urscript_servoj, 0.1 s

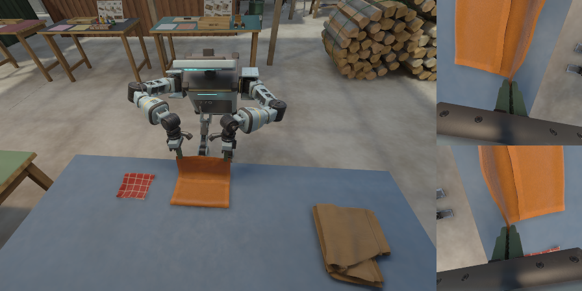R joints 145 27 -110 86 -76 71 -35, 609 -125 935, 20 9 -98, 98 1 20, 3. L joints 125 27 -82 86 84 -89 -33, 611 120 933, 20 -8 -98, -98 0 -21, 3. Torso joints 331. Base. Camera 1287 168 1736, -69 -9 -72, -9 100 -4
servoj([2.5224, 0.4655, -1.9271, 1.5024, -1.3213, 1.2414, -0.6176]) # right
rq_move(248) # right
servoj([2.1887, 0.4800, -1.4344, 1.4981, 1.4739, -1.5609, -0.5677]) # left
rq_move(249) # left
set_torso([0.331])
set_base([0.000, 0.000, 0.0000])

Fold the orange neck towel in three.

servoj([2.4724, 0.3702, -1.8921, 1.2406, -1.2031, 1.3756, -0.7730]) # right
rq_move(245) # right
servoj([2.2048, 0.3702, -1.4230, 1.2281, 1.5558, -1.6438, -0.7179]) # left
rq_move(255) # left
